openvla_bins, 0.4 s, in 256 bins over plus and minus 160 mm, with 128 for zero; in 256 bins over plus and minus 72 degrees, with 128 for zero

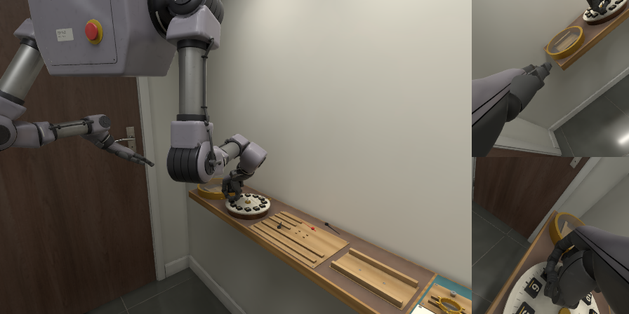R -16 165 990, 0 96 28, -62 -22 76, 0, tips 14 42 108, 21 49 109, 5 45 63, -12 43 56, -28 40 51. L -443 68 1062, 0 96 28, -83 16 -53, 29, tips 56 -104 75, 30 -143 96, 5 -153 102, -20 -145 97, -44 -123 85. Base. Camera 466, 0 -96 -28

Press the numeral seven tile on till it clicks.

127 140 135 128 128 128 2 128 126 129 128 130 129 128 128 128 128 129 127 128 129 127 128 128 128 128 128 128 77 128 128 128 128 128 128 128 128 128 128 128 128 128 128 128 128 128 128
